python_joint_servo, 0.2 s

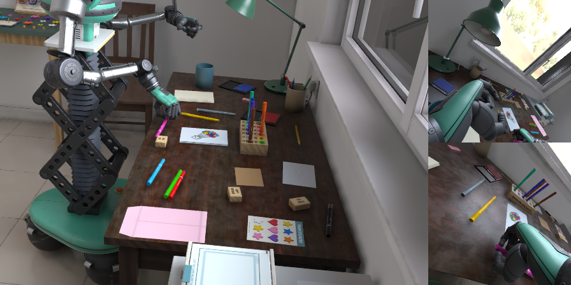R joints -1 35 -49 116 -17 -73 69, 327 -118 13, 0 -3 -100, 99 -15 0, 4, tips 17 32 106, 18 58 108, 6 44 72, -10 40 65, -22 39 58. L joints -19 20 32 113 106 -74 9, 353 259 273, -1 -99 -17, -100 1 0, 14, tips 17 -26 107, 18 -67 108, 6 -44 74, -10 -40 66, -22 -39 59. Torso joints 337. Base. Camera 538 -1815 780, -1 90 -44, 100 5 8
right.servo_j([-0.023, 0.608, -0.863, 2.031, -0.290, -1.271, 1.210])
right.gripper.move(0.004)
right.move_thumb(0.017, 0.032, 0.106)
right.move_index(0.018, 0.058, 0.108)
right.move_middle(0.006, 0.044, 0.072)
right.move_ring(-0.010, 0.040, 0.065)
right.move_little(-0.022, 0.039, 0.058)
left.servo_j([-0.335, 0.344, 0.550, 1.977, 1.857, -1.296, 0.155])
left.gripper.move(0.014)
left.move_thumb(0.017, -0.026, 0.107)
left.move_index(0.018, -0.067, 0.108)
left.move_middle(0.006, -0.044, 0.074)
left.move_ring(-0.010, -0.040, 0.066)
left.move_little(-0.022, -0.039, 0.059)
torso.move(0.337)
base.move(0.000, 0.000, 0.000)

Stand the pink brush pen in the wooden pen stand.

right.servo_j([0.000, 0.618, -0.849, 2.140, -0.269, -1.439, 1.119])
right.gripper.move(0.003)
right.move_thumb(0.017, 0.033, 0.106)
right.move_index(0.019, 0.058, 0.107)
right.move_middle(0.006, 0.044, 0.073)
right.move_ring(-0.010, 0.041, 0.065)
right.move_little(-0.021, 0.039, 0.058)
left.move_middle(0.006, -0.043, 0.073)
